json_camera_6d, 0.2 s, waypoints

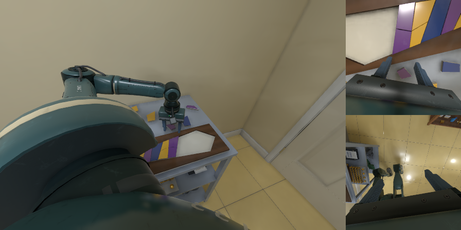R 393 230 45, 0 76 64, 62 51 -60, 110. L -4 70 603, 0 76 64, -99 -11 13, 60. Base. Head 52 40. Camera 501, 0 -77 -64
{"right": {"position": [0.393, 0.230, 0.045], "rotation": [0.784, -0.400, 0.475, 0.621, 0.505, -0.599], "gripper": 0.110}, "left": {"position": [-0.004, 0.070, 0.603], "rotation": [-0.169, 0.635, -0.754, -0.986, -0.108, 0.130], "gripper": 0.060}, "base": [0.000, 0.000, 0.000], "head": [0.901, 0.699]}

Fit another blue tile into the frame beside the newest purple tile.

{"right": {"position": [0.393, 0.230, 0.046], "rotation": [0.784, -0.400, 0.475, 0.621, 0.505, -0.600], "gripper": 0.110}, "left": {"position": [-0.014, 0.032, 0.647], "rotation": [-0.204, 0.631, -0.748, -0.979, -0.130, 0.157], "gripper": 0.060}, "base": [0.000, 0.000, 0.000], "head": [0.900, 0.699]}
